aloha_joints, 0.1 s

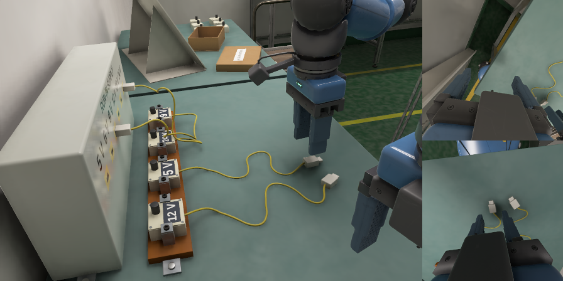R joints -19 -4 111 1 -108 -146, 381 -109 57, -4 1 -100, 26 97 0, 42. L joints -8 15 95 0 -111 8, 517 155 102, 0 0 -100, 0 -100 0, 94. Torso joints 805. Base. Camera 742 222 365, -38 -75 -54, -87 49 -7
[-0.139, 0.264, 1.665, 0.000, -1.929, 0.139, 1.00, -0.327, -0.069, 1.931, 0.020, -1.894, -2.547, 0.44, 0.805, 0.000, 0.000, 0.000]

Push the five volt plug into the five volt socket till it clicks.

[-0.139, 0.264, 1.664, 0.000, -1.929, 0.139, 1.00, -0.318, -0.060, 1.894, 0.035, -1.888, -2.552, 0.32, 0.805, 0.000, 0.000, 0.000]
